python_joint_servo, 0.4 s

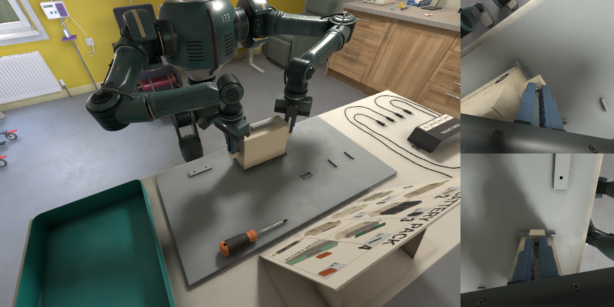R joints 76 29 -82 106 -101 94 153, 417 -75 104, 0 1 -100, -97 -23 0, 8. L joints 90 41 -98 111 -93 83 -155, 419 148 103, 0 1 -100, 70 71 0, 8. Torso joints 439. Base. Camera 865 -293 571, -65 30 -70, 45 89 -3
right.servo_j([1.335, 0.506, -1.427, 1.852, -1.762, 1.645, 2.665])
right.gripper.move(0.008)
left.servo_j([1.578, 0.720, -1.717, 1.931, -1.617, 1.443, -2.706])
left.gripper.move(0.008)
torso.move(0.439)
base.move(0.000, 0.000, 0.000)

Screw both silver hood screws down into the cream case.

right.servo_j([1.336, 0.506, -1.426, 1.852, -1.760, 1.647, 2.665])
right.gripper.move(0.023)
left.servo_j([1.581, 0.721, -1.715, 1.931, -1.614, 1.446, -2.707])
left.gripper.move(0.023)
